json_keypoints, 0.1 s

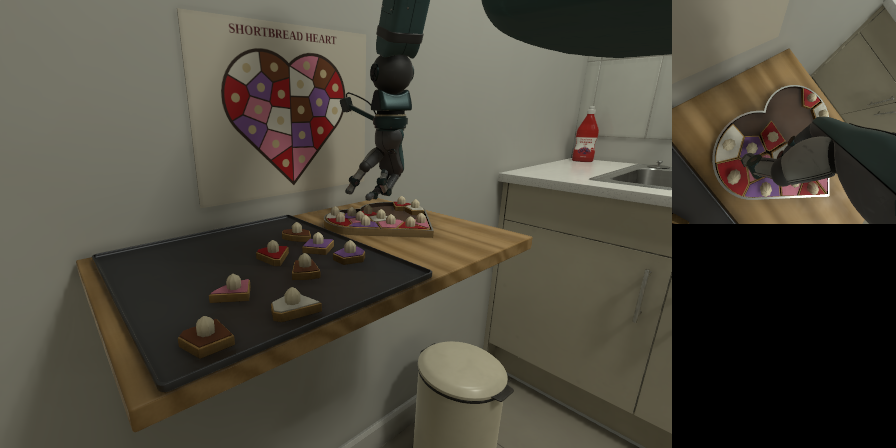R 498 -166 58, -3 60 -80, 4 -80 -60, 0, tips 58 27 118, 20 43 118, 5 40 64. Base. Camera 26 406 234, 68 -68 -30, -71 -71 -1
{"arm": {"points": [500.6, -238.4, 154.2, 497.1, -158.4, 64.3, 497.9, -174.3, 52.3], "thumb": [58.0, 27.0, 118.2], "index": [20.2, 43.0, 117.9], "middle": [5.1, 40.0, 64.3]}, "base": [0.0, 0.0, 0.000]}

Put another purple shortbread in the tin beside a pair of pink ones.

{"arm": {"points": [496.6, -195.8, 154.2, 484.8, -116.6, 64.2, 487.2, -132.4, 52.2], "thumb": [58.0, 27.1, 118.3], "index": [20.2, 42.8, 117.8], "middle": [5.1, 40.1, 64.3]}, "base": [0.1, 0.0, 0.000]}
